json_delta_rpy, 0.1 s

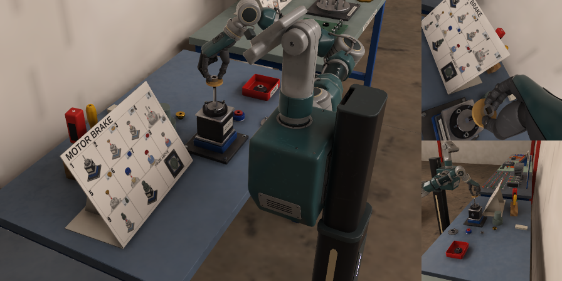R 427 -317 1021, 1 0 -100, 78 63 1, 16, tips 15 32 124, 24 64 126, 7 62 125, -10 43 56, -22 41 51. Base. Camera -279 976 1803, 40 -72 -57, -88 -48 -2

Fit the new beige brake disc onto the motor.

{"arm": {"position": {"x": -0.1, "y": 0.0, "z": -2.0}, "grip": 0.01}}
